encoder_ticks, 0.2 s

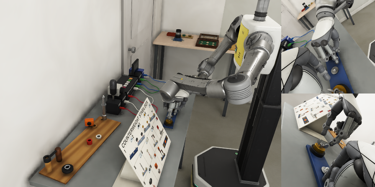R joints 28 9 -75 97 -12 -49 51, 464 211 842, 23 27 -94, 62 70 35, 0, tips 23 48 87, 18 55 135, 6 47 80, -11 43 71. L joints 36 75 -55 113 105 -52 -58, 496 317 898, 0 0 -100, -2 100 0, 22, tips 14 -24 134, 16 -78 135, 7 -47 80, -11 -44 71. Torso joints 805. Base. Camera 497 1581 1703, 12 -87 -48, -99 -15 3
2372,2148,1191,3155,1916,1485,2628,0,23,48,87,18,55,135,6,47,80,-11,43,71,2461,2902,1425,3336,3245,1457,1385,22,14,-24,134,16,-78,135,7,-47,80,-11,-44,71,805,0,0,2048

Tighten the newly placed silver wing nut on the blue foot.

2371,2146,1186,3137,1921,1486,2627,0,23,48,87,19,51,134,6,47,80,-11,43,71,2411,2947,1401,3421,3032,1621,1736,16,15,-28,134,16,-73,135,7,-47,80,-11,-44,71,804,0,0,2048
